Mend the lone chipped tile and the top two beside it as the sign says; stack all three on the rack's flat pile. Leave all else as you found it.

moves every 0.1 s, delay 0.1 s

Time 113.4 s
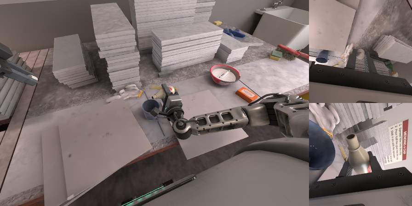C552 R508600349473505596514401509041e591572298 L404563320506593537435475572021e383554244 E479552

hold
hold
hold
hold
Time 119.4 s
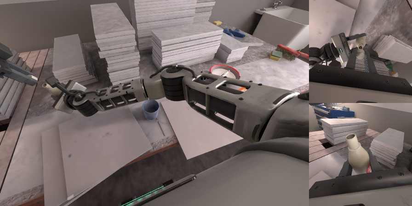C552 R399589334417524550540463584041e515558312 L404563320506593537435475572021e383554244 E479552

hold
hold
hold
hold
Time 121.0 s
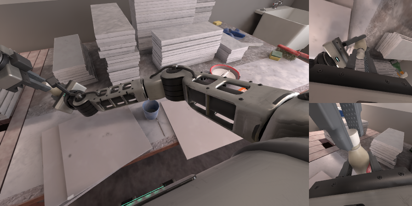C552 R399589334417524550540464584041e515558312 L405573325506593537452470583021e384558244 E479552

L500500500503546519500
L500501500503546519500
L500501500503547519500e495490497
L499501500503547520500
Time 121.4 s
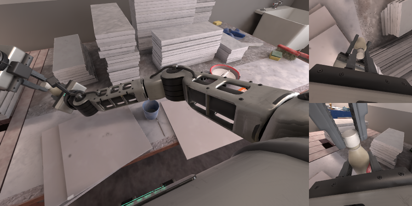C552 R399589334417524550540464584041e515558312 L405573325507592537524462589021e382555242 E479552

L499501500503547520500
L500501501503547520500
L500501501503546519500
L500500500503546519500
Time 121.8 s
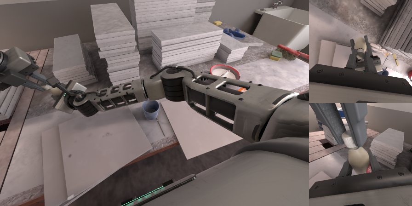C552 R399589334416523550540464584041e515559312 L405574325507593537584475548021e381552241 E479552

L499501500503547520500
L500501501504547520500
L500501501504546520500
L500501501503546520500
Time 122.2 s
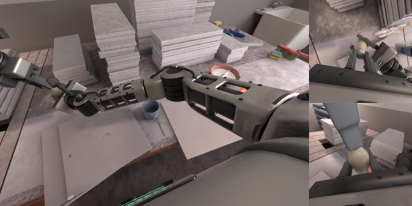C552 R399589334416523550540463584041e515559312 L405574325507593537598500481021e380549241 E479552

L500501501503547519500
L500500501504547519500e497492498
L500500500504547519500
L500500500504547520500
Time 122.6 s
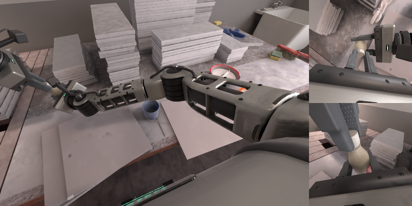C552 R399589334416523550540463584041e515558312 L405574325507593537560526424021e379547240 E479552

L500501501504543518500
L500501501502527511500
L500501501501510504500
hold
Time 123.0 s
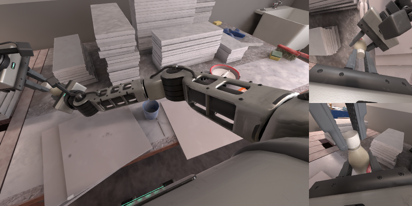C552 R399589334417523550540463584041e515558312 L405574325506593537510536407021e378545240 E479552

hold
hold
hold
L500500500501507503500
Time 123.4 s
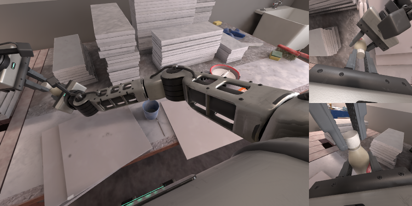C552 R399589334417523550540463584041e515558312 L405574325506593537510536407021e378545240 E479552

L500500500502514506500
L500500501502517507500
L500500501502517507500
L500501501502517507500
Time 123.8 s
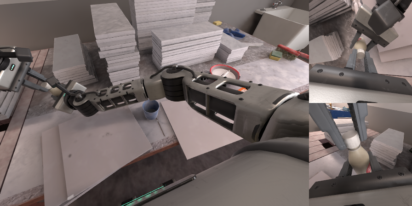C552 R399589334417523550540463584041e515558312 L405574325506593537488537408021e378545240 E479552

L500501500502517507500
L500501500502517507500
L500500501501517507500
L500500501501517507500
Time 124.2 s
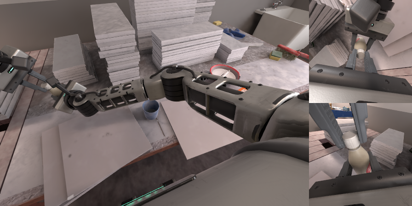C552 R399589334417523550540463584041e515558312 L405574325506593537461536415021e378544239 E479552

L500500501502517507500
L500500500502517507500
L500501500502517507500
L500501500501513506500
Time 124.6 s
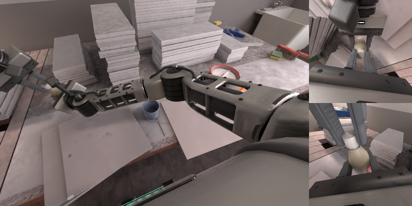C552 R399589334417523550540463584041e515558312 L404574325506593537438533428021e378544240 E479552

L500500500501509504500
L500500501501507503500
R500500500500500500500 L500500500500498499500
hold
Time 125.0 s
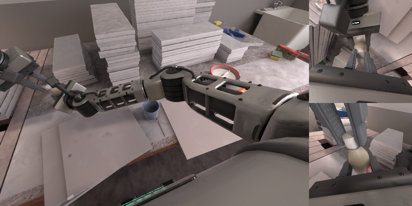C552 R399589334417523551541463583041e515559312 L404574325506593537429530436021e378543240 E479552

hold
hold
hold
R500500500500501500537
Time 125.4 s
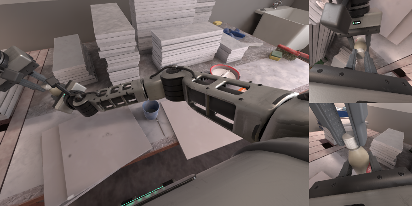C552 R399589334417523550540463584041e515558312 L404574325506593537431531434021e378543239 E479552

hold
hold
hold
R506499497
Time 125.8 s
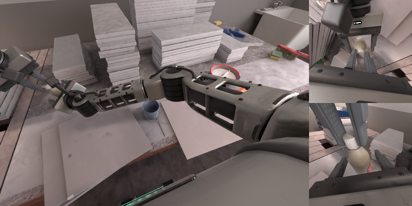C552 R399589334417523550540463584078e515558312 L405574325506593537432531433021e378544239 E479552

R519495489
R529492484
R531491482
R525493485e520498509
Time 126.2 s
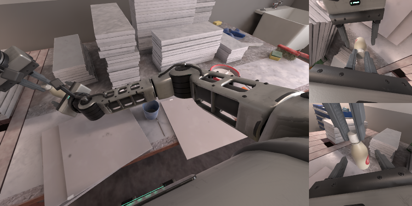C552 R408586329417523551541463584078e521559315 L404574325506593537432531433021e378544239 E479552

R513497492e510497505
hold
hold
R500500500
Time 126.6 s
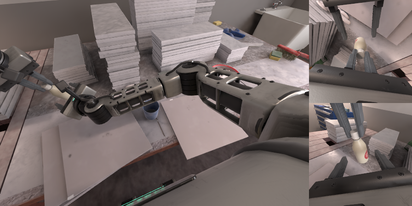C552 R413585326417523551541463584078e527558317 L404574325506593537432531433021e378544239 E479552

E506498
E528491
E560481
E594470
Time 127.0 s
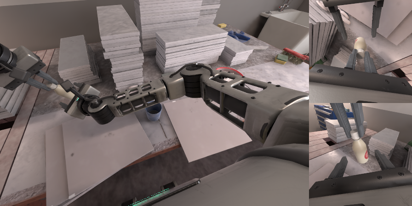C551 R419585330420523555546463581078e532559315 L410574330508593537428531437021e378544246 E483551

E620462
E632457
E629459
E609465
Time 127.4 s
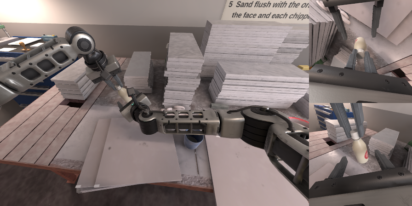C542 R476589355456523587579463549078e568562288 L469578359525593528407531479021e401547300 E511541

E576476
hold
hold
hold
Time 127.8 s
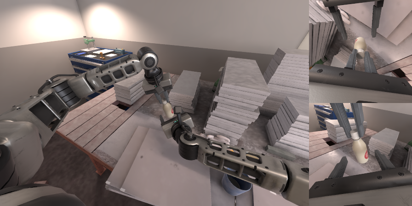C536 R518591355486523596590463522078e584564261 L512580361532593519405531510021e429550327 E530536

hold
hold
hold
hold
